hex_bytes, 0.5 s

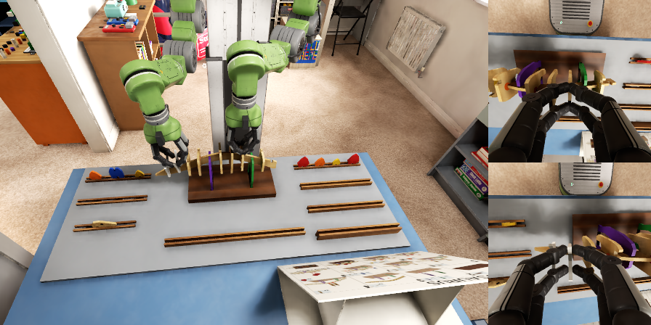R -183 551 514, 12 99 1, 99 -12 11, 4, tips 18 -9 146, 18 11 146, -18 11 147, -18 -9 147. L 12 514 535, 0 100 0, 99 0 12, 0, tips 18 3 145, 18 -6 146, -18 -5 146, -18 5 146. Base. Camera 698, 3 74 68, 100 -4 0

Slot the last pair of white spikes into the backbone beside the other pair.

7FC8197218A07F9801F8D80080080B80080780B8007FA7FF800810800800800800800800800FFE800800800800800800800800800800800800800800800
